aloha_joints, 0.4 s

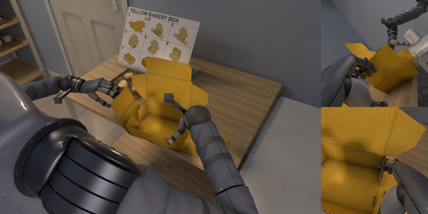R joints 30 41 -46 111 42 -62 57, 501 -102 847, -13 44 -89, 99 7 -11, 96, tips 15 -28 114, 22 121 115, 3 124 115, -12 122 112, -28 118 91. L joints 14 48 -27 81 143 -63 -108, 487 210 858, 27 -72 -64, -11 64 -76, 64, tips 15 -7 125, 21 -86 126, 4 -86 125, -12 -87 122, -28 -89 109. Torso joints 702. Base. Camera -24 -417 1500, 60 45 -66, 56 -82 -5
[0.237, 0.834, -0.469, 1.416, 2.495, -1.095, -1.878, 0.67, 0.015, -0.007, 0.125, 0.021, -0.086, 0.126, 0.004, -0.086, 0.125, -0.012, -0.087, 0.122, -0.028, -0.089, 0.109, 0.521, 0.713, -0.808, 1.939, 0.736, -1.083, 0.992, 1.00, 0.015, -0.028, 0.114, 0.022, 0.121, 0.115, 0.003, 0.124, 0.115, -0.012, 0.122, 0.112, -0.028, 0.118, 0.091, 0.702, 0.000, 0.000, 0.000]

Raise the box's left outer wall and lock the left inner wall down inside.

[0.236, 0.833, -0.468, 1.416, 2.495, -1.095, -1.879, 0.67, 0.015, -0.007, 0.125, 0.021, -0.085, 0.125, 0.004, -0.086, 0.125, -0.012, -0.087, 0.122, -0.028, -0.089, 0.109, 0.467, 0.737, -0.815, 1.964, 0.650, -0.984, 1.014, 1.00, 0.015, -0.028, 0.114, 0.019, 0.121, 0.114, 0.006, 0.119, 0.116, -0.012, 0.122, 0.112, -0.028, 0.118, 0.091, 0.702, 0.000, 0.000, 0.000]
